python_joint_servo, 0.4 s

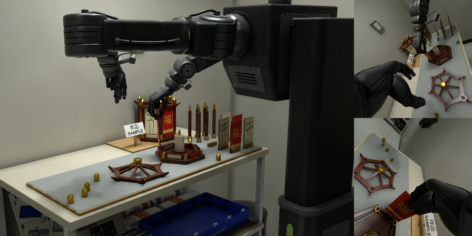R joints 92 14 -116 84 83 -28 6, 547 66 180, 12 -5 -99, 36 93 0, 0, tips 14 37 103, 19 49 105, 3 48 102, -8 34 55, -18 33 50. L joints 101 82 -106 122 90 -48 -2, 450 275 285, 0 -1 -100, -76 65 0, 54, tips 12 -6 105, 20 -72 105, 5 -73 105, -8 -34 55, -18 -33 50. Torso joints 823. Base. Camera -704 883 507, 79 -57 -22, -58 -81 0
right.servo_j([1.603, 0.239, -2.024, 1.458, 1.448, -0.493, 0.100])
right.gripper.move(0.000)
right.move_thumb(0.014, 0.037, 0.103)
right.move_index(0.019, 0.049, 0.105)
right.move_middle(0.003, 0.048, 0.102)
right.move_ring(-0.008, 0.034, 0.055)
right.move_little(-0.018, 0.033, 0.050)
left.servo_j([1.760, 1.434, -1.843, 2.128, 1.567, -0.835, -0.029])
left.gripper.move(0.054)
left.move_thumb(0.012, -0.006, 0.105)
left.move_index(0.020, -0.072, 0.105)
left.move_middle(0.005, -0.073, 0.105)
left.move_ring(-0.008, -0.034, 0.055)
left.move_little(-0.018, -0.033, 0.050)
torso.move(0.823)
base.move(0.000, 0.000, 0.000)

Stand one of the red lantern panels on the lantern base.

right.servo_j([1.588, 0.267, -2.015, 1.468, 1.484, -0.473, 0.028])
right.gripper.move(0.001)
right.move_thumb(0.014, 0.048, 0.098)
right.move_index(0.018, 0.045, 0.103)
right.move_middle(0.003, 0.043, 0.100)
right.move_ring(-0.008, 0.034, 0.056)
right.move_little(-0.018, 0.032, 0.050)
left.gripper.move(0.055)
left.move_thumb(0.013, -0.005, 0.105)
left.move_index(0.020, -0.073, 0.105)
left.move_middle(0.005, -0.074, 0.105)
left.move_little(-0.018, -0.033, 0.051)
